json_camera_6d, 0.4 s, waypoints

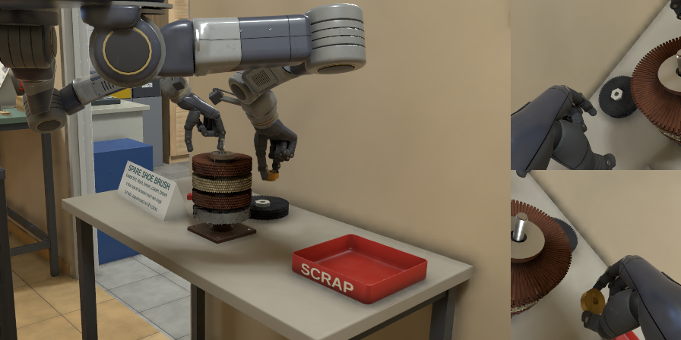R 31 4 1285, -2 97 23, 51 -19 84, 17, tips 15 27 124, 15 71 125, 7 45 63, -10 43 56, -22 42 51. L -128 -62 1471, -1 97 24, -93 7 -35, 41, tips 15 -8 125, 15 -86 126, 6 -44 74, -10 -40 65, -21 -39 59. Base. Camera 473, 2 -97 -23
{"right": {"position": [0.031, 0.004, 1.285], "rotation": [-0.862, -0.136, 0.489, 0.507, -0.191, 0.840], "gripper": 0.017, "thumb": [0.015, 0.027, 0.124], "index": [0.015, 0.071, 0.125], "middle": [0.007, 0.045, 0.063], "ring": [-0.010, 0.043, 0.056], "little": [-0.022, 0.042, 0.051]}, "left": {"position": [-0.128, -0.062, 1.471], "rotation": [0.360, 0.229, -0.904, -0.933, 0.075, -0.353], "gripper": 0.041, "thumb": [0.015, -0.008, 0.125], "index": [0.015, -0.086, 0.126], "middle": [0.006, -0.044, 0.074], "ring": [-0.010, -0.040, 0.065], "little": [-0.021, -0.039, 0.059]}, "base": [0.000, 0.000, 0.000]}

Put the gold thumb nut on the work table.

{"right": {"position": [0.063, 0.090, 1.284], "rotation": [-0.841, -0.145, 0.521, 0.541, -0.191, 0.819], "gripper": 0.002, "thumb": [0.017, 0.041, 0.120], "index": [0.017, 0.058, 0.122], "middle": [0.007, 0.045, 0.063], "ring": [-0.010, 0.043, 0.056], "little": [-0.022, 0.042, 0.050]}, "left": {"position": [-0.095, -0.083, 1.380], "rotation": [0.308, 0.230, -0.923, -0.951, 0.057, -0.303], "gripper": 0.051, "thumb": [0.015, -0.001, 0.124], "index": [0.015, -0.092, 0.125], "middle": [0.006, -0.044, 0.075], "ring": [-0.010, -0.040, 0.066], "little": [-0.021, -0.039, 0.060]}, "base": [0.000, 0.000, 0.000]}
